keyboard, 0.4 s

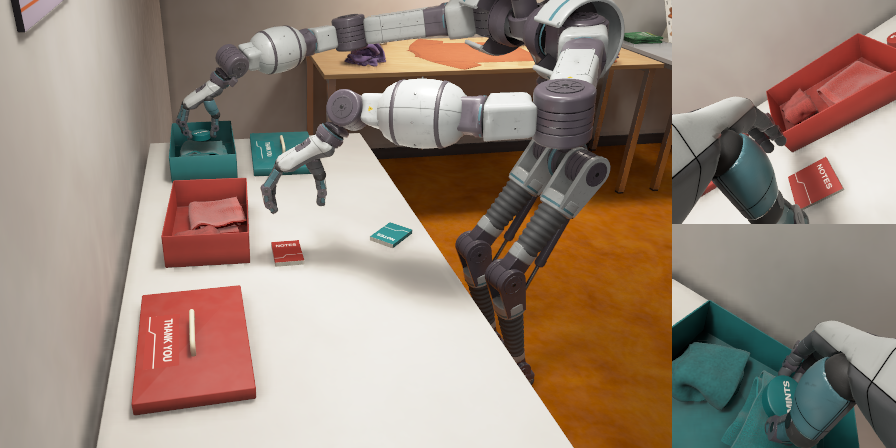R -424 691 1915, 1 100 1, -99 1 -16, 53, tips 22 20 153, 30 94 154, 6 94 155. L -80 642 1321, 0 100 0, 98 0 22, 93, tips 21 -1 153, 30 -114 155, 6 -115 155. Base. Camera 789, 1 47 88, 100 -2 0

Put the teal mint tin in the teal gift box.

R> f34 w2 x14
